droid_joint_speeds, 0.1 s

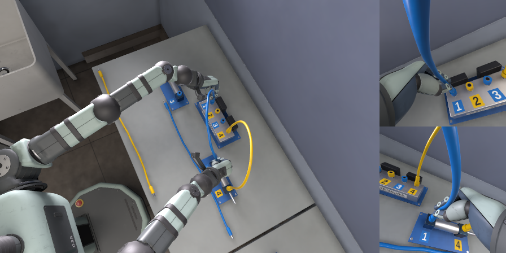R joints 127 -11 18 80 9 -3 35, 650 7 107, 10 41 -91, 97 -24 0, 1, tips 14 30 106, 20 41 105, 5 45 107, -8 35 52. L joints 101 7 -31 26 -41 -18 56, 755 251 107, 12 -39 -91, -97 -26 -2, 1, tips 13 -30 105, 20 -42 106, 6 -46 107, -8 -34 53. Torso joints 658. Base. Camera 447 -77 1009, 17 26 -95, 91 -42 5

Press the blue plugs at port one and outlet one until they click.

[-0.02, 0.00, 0.00, -0.03, 0.00, -0.02, 0.00, 1.00, 0.000, 0.000, 0.000, 0.000, 0.000, 0.000, 0.000, 0.000, 0.000, 0.000, 0.000, 0.000, -0.12, 0.03, 0.06, -0.08, 0.06, 0.01, -0.05, 1.00, 0.000, 0.000, 0.000, 0.000, 0.000, 0.000, 0.000, 0.000, 0.000, 0.000, 0.000, 0.000, -0.001, 0.000, 0.000, 0.00]
